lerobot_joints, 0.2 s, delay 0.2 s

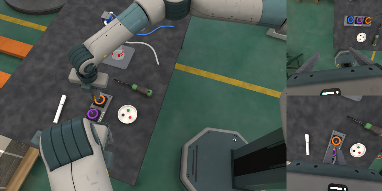R joints 88 12 -103 59 -88 74 -43, 773 -82 99, 8 0 -100, -100 0 -8, 13. L joints 104 37 -97 96 -79 91 -122, 633 201 289, 0 0 -100, 0 -100 0, 128. Torso joints 793. Camera 517 251 846, 7 -44 -89, -99 -15 0
{"right_j1.pos": 87.6, "right_j2.pos": 12.0, "right_j3.pos": -103.3, "right_j4.pos": 58.7, "right_j5.pos": -88.5, "right_j6.pos": 73.6, "right_j7.pos": -42.6, "right_grip.pos": 10, "left_j1.pos": 103.7, "left_j2.pos": 36.8, "left_j3.pos": -96.5, "left_j4.pos": 95.8, "left_j5.pos": -79.1, "left_j6.pos": 90.6, "left_j7.pos": -121.5, "left_grip.pos": 100, "t1.pos": 793.5}

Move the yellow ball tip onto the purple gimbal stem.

{"right_j1.pos": 85.7, "right_j2.pos": 4.4, "right_j3.pos": -103.0, "right_j4.pos": 49.4, "right_j5.pos": -88.5, "right_j6.pos": 73.4, "right_j7.pos": -43.9, "right_grip.pos": 0, "left_j1.pos": 103.7, "left_j2.pos": 36.8, "left_j3.pos": -96.5, "left_j4.pos": 95.8, "left_j5.pos": -79.1, "left_j6.pos": 90.6, "left_j7.pos": -121.4, "left_grip.pos": 100, "t1.pos": 793.4}
